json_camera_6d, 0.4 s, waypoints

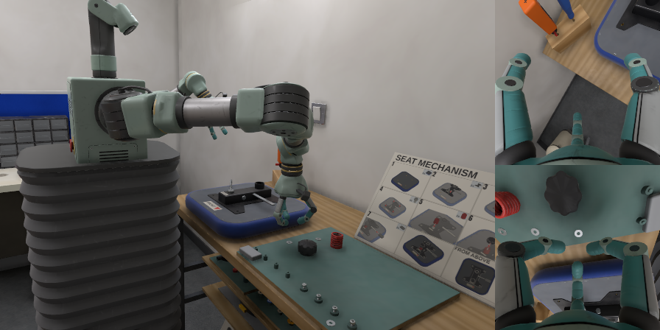R 124 167 1027, 0 96 28, -98 -6 20, 33, tips 0 -28 133, 20 11 133, -20 11 133. L -89 -154 1509, 56 81 16, -4 22 -97, 142, tips 0 82 147, 71 -41 147, -71 -41 147. Base. Camera 479, 3 -97 -24
{"right": {"position": [0.124, 0.167, 1.027], "rotation": [-0.211, 0.272, -0.939, -0.978, -0.055, 0.203], "gripper": 0.033, "thumb": [0.000, -0.028, 0.133], "index": [0.020, 0.011, 0.133], "middle": [-0.020, 0.011, 0.133]}, "left": {"position": [-0.089, -0.154, 1.509], "rotation": [0.826, -0.540, -0.159, -0.041, 0.225, -0.974], "gripper": 0.142, "thumb": [0.000, 0.082, 0.147], "index": [0.071, -0.041, 0.147], "middle": [-0.071, -0.041, 0.147]}, "base": [0.000, 0.000, 0.000]}

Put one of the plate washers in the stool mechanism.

{"right": {"position": [0.126, 0.185, 1.028], "rotation": [-0.181, 0.230, -0.956, -0.983, -0.068, 0.170], "gripper": 0.029, "thumb": [0.000, -0.022, 0.133], "index": [0.019, 0.011, 0.133], "middle": [-0.019, 0.011, 0.133]}, "left": {"position": [-0.090, -0.154, 1.509], "rotation": [0.826, -0.541, -0.159, -0.041, 0.224, -0.974], "gripper": 0.142, "thumb": [0.000, 0.082, 0.147], "index": [0.071, -0.041, 0.147], "middle": [-0.071, -0.041, 0.147]}, "base": [0.000, 0.000, 0.000]}
